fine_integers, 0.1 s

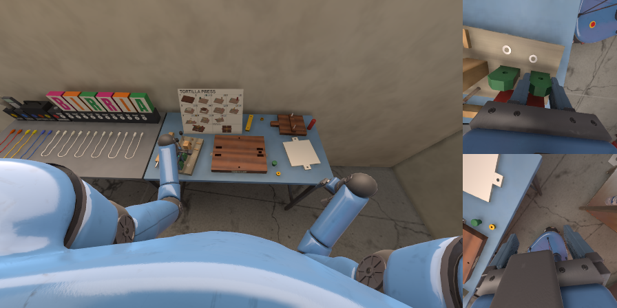R 381 -381 200, 21 -11 -97, -64 -77 -5, 94. L 487 381 63, 0 0 -100, -100 3 0, 39. Base. Camera 99 11 870, 53 8 -84, 16 -99 0
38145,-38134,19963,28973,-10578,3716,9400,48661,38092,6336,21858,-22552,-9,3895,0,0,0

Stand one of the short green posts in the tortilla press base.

38150,-38127,19964,28974,-10576,3714,9400,48676,38092,8006,21864,-22559,2,0,1,0,0
